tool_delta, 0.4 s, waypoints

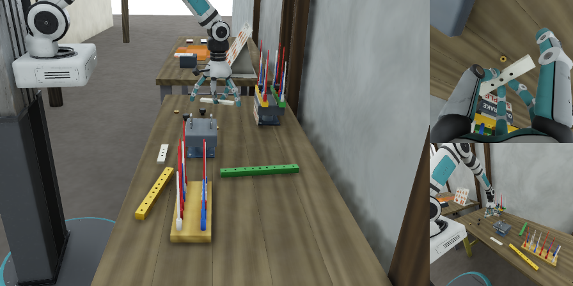R 16 434 1347, 0 100 0, 29 0 96, 25, tips 0 -18 146, 90 -29 144, 13 18 146, -13 18 146, -90 -29 144. Base. Camera 561, 1 42 91, 100 -2 0

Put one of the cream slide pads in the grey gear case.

R491455487500500535485t500506497i500500500m499495498r501495498l500500500
